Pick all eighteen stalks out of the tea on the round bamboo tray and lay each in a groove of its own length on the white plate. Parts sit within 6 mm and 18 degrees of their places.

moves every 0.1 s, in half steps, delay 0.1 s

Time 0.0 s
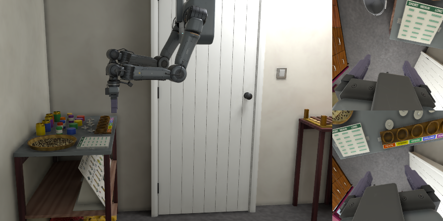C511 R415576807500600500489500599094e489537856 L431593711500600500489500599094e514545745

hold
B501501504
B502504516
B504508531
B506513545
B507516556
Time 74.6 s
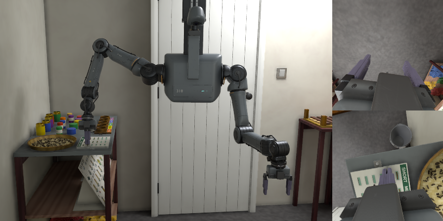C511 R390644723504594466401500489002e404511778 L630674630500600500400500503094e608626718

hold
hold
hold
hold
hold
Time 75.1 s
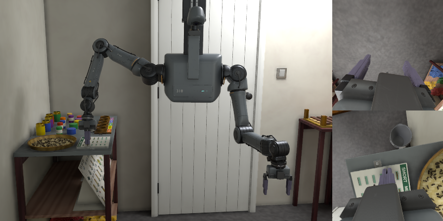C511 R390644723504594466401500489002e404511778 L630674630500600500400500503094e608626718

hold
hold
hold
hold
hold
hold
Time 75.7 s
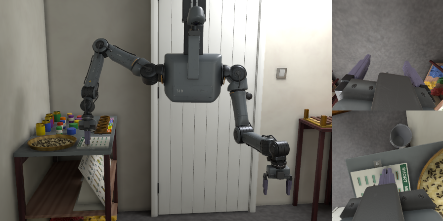C511 R390644723504594466401500489002e404511778 L630674630500600500400500503094e608626718

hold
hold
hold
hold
R512498513
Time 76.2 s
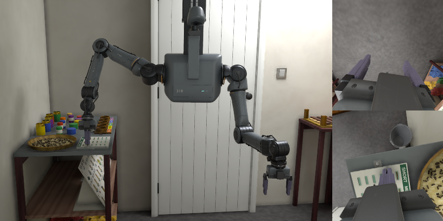C511 R390644723504594466401500489002e404511778 L630674630500600500400500503094e608626718

R529496533
R552496561500498500500
R570498578
R561502567500498500500
R543504545
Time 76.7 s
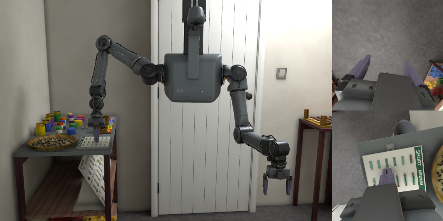C511 R402643737504594466401500488002e408506782 L630674631500600500400500503094e608626718

R521504522
hold
R500500500
hold
hold
R497504500500504500500
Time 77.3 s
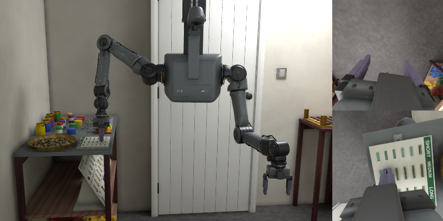C511 R406644741504594466401500487002e410505784 L630674630500600500400500503094e608626718

R497508500500508500510
R499506498500506500506
R500502500
hold
hold
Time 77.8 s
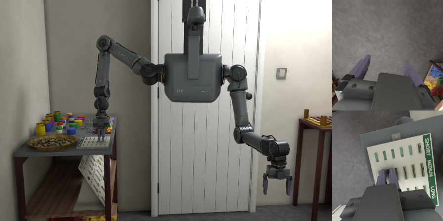C511 R406645741503594466400500491011e409506784 L630674630500600500400500503094e608626718

hold
R499498498500502500500
R488488494500512500500
R472476488500524500500
R449472478500534500500
R429476470500540500500
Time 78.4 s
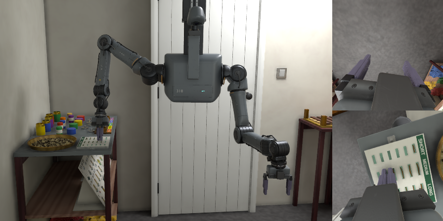C511 R403642740500594466400500500006e411504785 L630674630500600500400500503094e608626718

R407482461500546500500
R395488455500548500500
R390494452500548500500
R390500452500548500500
R391502453500548500500
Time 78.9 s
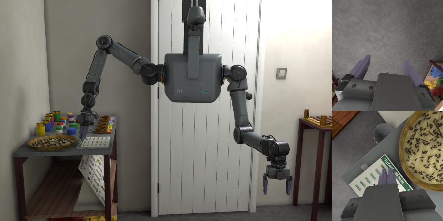C511 R377638729486594469409500542006e408507782 L630674630500600500400500503094e608626718

R395502455501548502500
R407508461501548502500
R422516468500546500500
R442526478500538500500
R462530486501526502500
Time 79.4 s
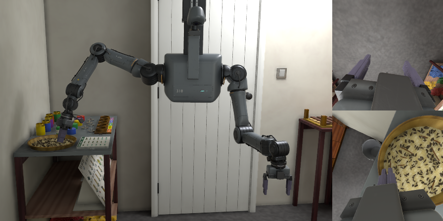C511 R351640717474594478437501578006e399519774 L630674630500600500400500503094e608626718

R481520494501514502500
hold
hold
hold
hold
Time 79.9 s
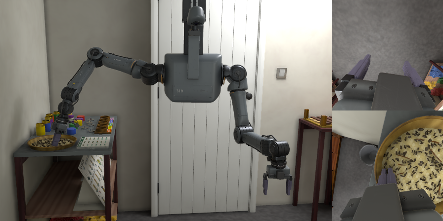C511 R345644715471594482447500585006e396524770 L630674630500600500400500503094e608626718

hold
hold
hold
hold
R499508498500496500500
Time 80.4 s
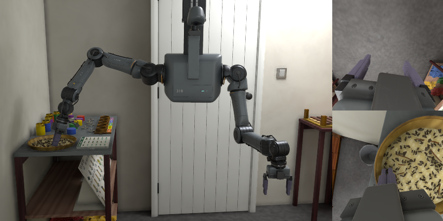C511 R345644715471594482447500585006e397524770 L630674630500600500400500503094e608626718

R499514498500492500500
R500514500
R500510500500498500494
hold
hold
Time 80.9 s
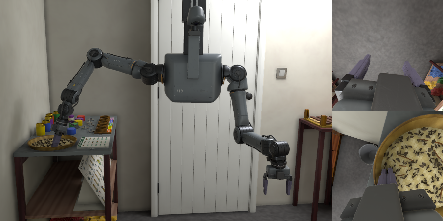C511 R345647715472594481444500583006e396525769 L630674630500600500400500503094e608626718

hold
R500498500
R503486500500496500500
R508472501500488500500
R522466503500474500500
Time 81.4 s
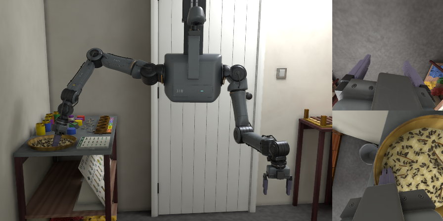C511 R346646715472594481443500582002e396525769 L630674630500600500400500503094e608626718

R542468506500462500500
R563478511500454500500
R579486514499450498500
R586492516499450498500
R586498516500450500500
